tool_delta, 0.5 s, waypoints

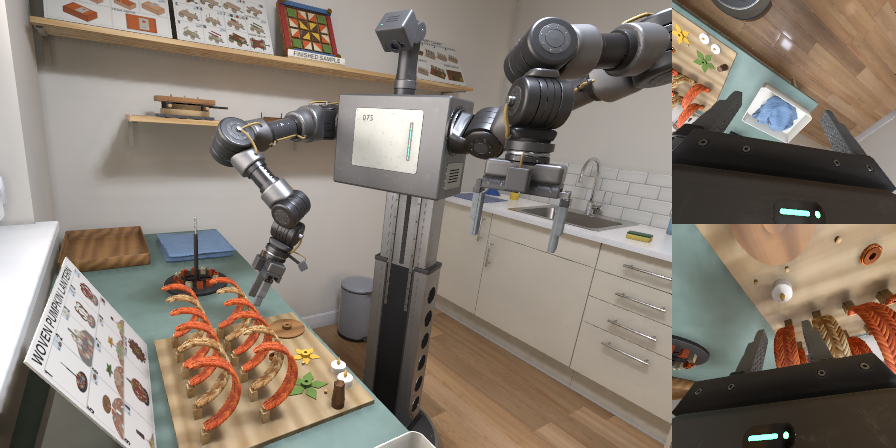R -191 480 973, -38 91 -16, 40 0 -92, 49. L 301 158 604, 0 100 0, 79 0 -61, 110. Base. Camera 598, 2 25 97, 100 -7 0

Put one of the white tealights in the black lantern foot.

R536505579500499501500 L501501500500500500500 B500500500
